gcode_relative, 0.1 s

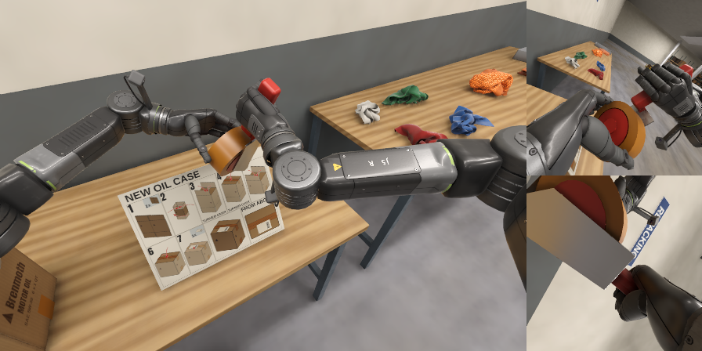R 550 -10 1255, 95 -31 8, 28 92 27, 0, tips 9 58 107, 20 37 79, 5 41 65, -10 35 62, -21 33 61. L 511 78 1164, -58 -72 -37, -77 64 -4, 96, tips 15 13 122, 21 -106 124, 4 -103 126, -13 -101 122, -28 -98 105. Base. Head 0 43. Camera 77 1 1482, 72 0 -69, 0 -100 0

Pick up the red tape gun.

T2 G91 G1 X0.2 Y-0.5 Z-0.5 A0.0 B0.0 C0.0 S88.0
T2 M100 (thumb) 0.1 21.0 2.0
T2 M100 (index) 1.6 -15.1 -1.0
T2 M100 (middle) -1.6 -13.0 1.0
T2 M100 (ring) -2.4 -5.7 -0.1
